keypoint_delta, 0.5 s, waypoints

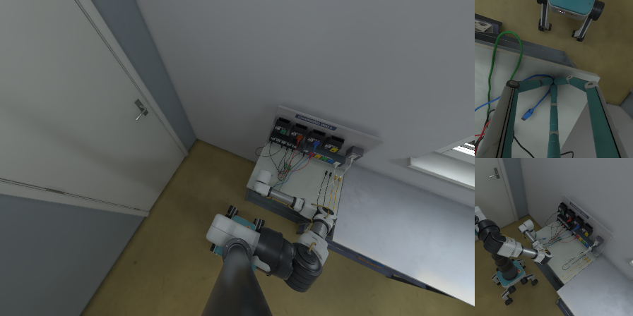R 164 1171 304, 5 100 6, -76 0 65, 4, tips 0 -9 199, 7 3 199, -7 4 199. Base. Camera 1943, 0 91 42, 100 0 0

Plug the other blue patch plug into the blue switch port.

R498486500502500496495500502t500502500i504504503m500501500 B500500500
